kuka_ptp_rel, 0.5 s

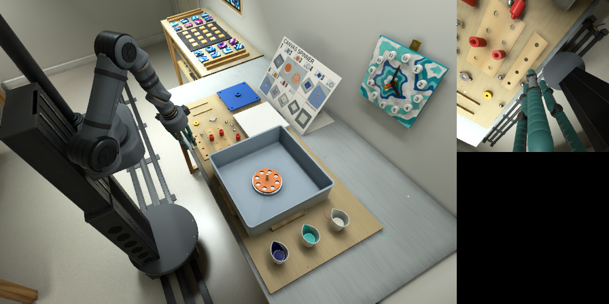R joints 97 -135 42 127 -70 8 113, 334 28 884, 19 0 -98, -17 -98 -4, 30. Torso joints 827. Base. Camera 228 -768 1737, 21 60 -77, 90 -43 -9

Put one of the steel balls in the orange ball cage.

PTP_REL {A1 2.62, A2 -1.54, A3 2.21, A4 -2.04, A5 -1.60, A6 -0.29, A7 0.69}
